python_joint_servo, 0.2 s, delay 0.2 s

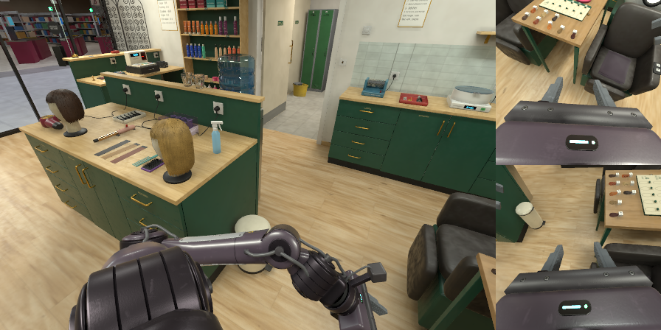R joints 87 78 -116 133 -14 -22 -99, 452 -138 259, 59 48 -65, 63 -77 0, 60. L joints -7 53 -7 131 -48 -27 -116, 453 143 260, 58 -50 -64, -65 -76 0, 60. Torso joints 857. Base. Head 60 32. Camera 100 80 790, 42 74 -53, 87 -50 0
right.servo_j([1.511, 1.363, -2.030, 2.326, -0.247, -0.385, -1.725])
right.gripper.move(0.060)
left.servo_j([-0.122, 0.926, -0.128, 2.292, -0.831, -0.469, -2.033])
left.gripper.move(0.060)
torso.move(0.857)
base.move(0.000, 0.000, 0.000)
head.move(1.051, 0.551)

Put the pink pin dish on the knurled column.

right.servo_j([1.511, 1.367, -2.030, 2.330, -0.245, -0.386, -1.728])
left.servo_j([-0.127, 0.927, -0.126, 2.297, -0.829, -0.471, -2.033])
base.move(0.054, 0.054, -0.098)
head.move(1.049, 0.551)
